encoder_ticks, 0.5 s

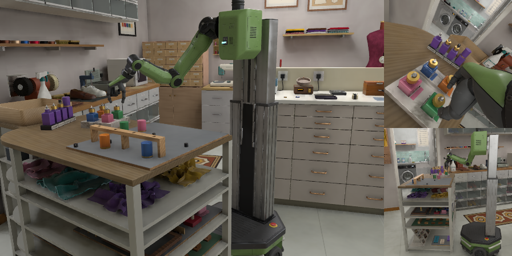R joints 20 29 97 -93 51, 540 -411 1004, 2 0 -100, 57 -82 1, 32, tips 15 15 124, 15 79 126, 6 44 74, -10 41 66. Torso joints 825. Base. Camera 1475 1055 1260, -69 -68 -24, -70 72 -2
2271,2383,3149,992,2630,32,15,15,124,15,79,126,6,44,74,-10,41,66,825,0,0,2048

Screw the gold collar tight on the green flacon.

2272,2382,3148,992,2628,70,15,-7,125,20,100,126,5,74,120,-10,41,66,825,0,0,2048
